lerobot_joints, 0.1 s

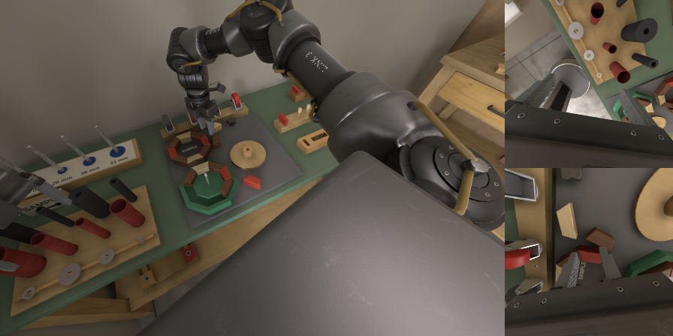R joints 99 20 -124 66 -65 21 35, 638 -265 944, -1 0 -100, -98 -22 1, 36. L joints 125 26 -112 123 -68 23 -138, 440 180 1110, 0 0 -100, 61 -80 0, 110. Torso joints 778. Camera 106 -46 1464, 45 -37 -82, -64 -77 0
{"right_j1.pos": 99.3, "right_j2.pos": 19.6, "right_j3.pos": -123.5, "right_j4.pos": 65.9, "right_j5.pos": -65.5, "right_j6.pos": 20.6, "right_j7.pos": 35.3, "right_grip.pos": 33, "left_j1.pos": 125.3, "left_j2.pos": 26.2, "left_j3.pos": -112.4, "left_j4.pos": 122.8, "left_j5.pos": -68.1, "left_j6.pos": 23.0, "left_j7.pos": -137.8, "left_grip.pos": 100, "t1.pos": 778.5}

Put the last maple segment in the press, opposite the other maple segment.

{"right_j1.pos": 96.1, "right_j2.pos": 16.9, "right_j3.pos": -127.1, "right_j4.pos": 51.5, "right_j5.pos": -64.7, "right_j6.pos": 25.8, "right_j7.pos": 30.8, "right_grip.pos": 33, "left_j1.pos": 125.3, "left_j2.pos": 26.3, "left_j3.pos": -112.4, "left_j4.pos": 122.9, "left_j5.pos": -68.1, "left_j6.pos": 23.0, "left_j7.pos": -137.9, "left_grip.pos": 100, "t1.pos": 778.5}
